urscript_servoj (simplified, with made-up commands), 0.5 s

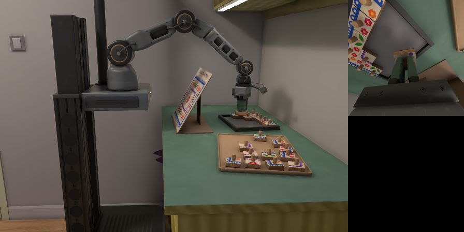R joints 3 58 74 -1 48 29, 619 -30 98, 0 -1 -100, -52 -85 0, 11. Torso joints 587. Base. Camera 247 -1405 406, 4 97 -24, 100 -4 0
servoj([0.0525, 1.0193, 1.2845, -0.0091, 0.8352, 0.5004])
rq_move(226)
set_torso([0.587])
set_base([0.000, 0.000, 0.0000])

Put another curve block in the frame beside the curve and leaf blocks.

servoj([-0.0788, 1.0592, 1.2068, -0.0002, 0.8731, 1.2405])
rq_move(255)
set_base([0.000, 0.000, -0.0003])
